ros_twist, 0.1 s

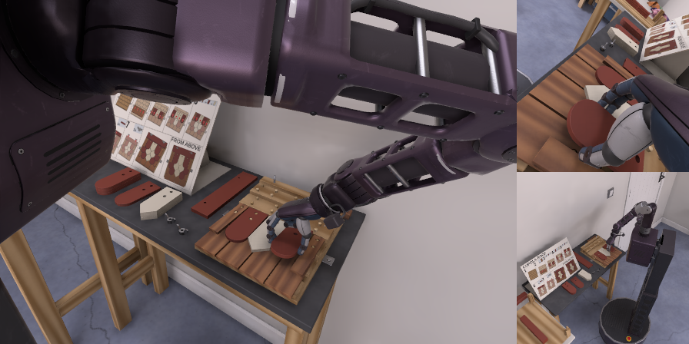R 296 -285 56, -10 5 -99, 38 92 1, 51, tips 12 8 105, 20 71 106, 5 71 105, -9 35 48, -18 34 44. Base. Camera -153 -272 475, 86 11 -50, 16 -98 6

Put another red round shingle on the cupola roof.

twist: {linear: {x: 0.007, y: -0.004, z: -0.017}, angular: {x: 0.00, y: 0.00, z: 0.00}}
gripper: {position: 0.036}
thumb: {thumb_x: 0.000, thumb_y: 0.000, thumb_z: 0.000}
index: {index_x: 0.000, index_y: 0.000, index_z: 0.000}
middle: {middle_x: 0.000, middle_y: 0.000, middle_z: 0.000}
ring: {ring_x: 0.000, ring_y: 0.000, ring_z: 0.000}
little: {little_x: 0.000, little_y: 0.000, little_z: 0.000}
cmd_vel: {linear: {x: 0.000, y: 0.000}, angular: {z: 0.00}}
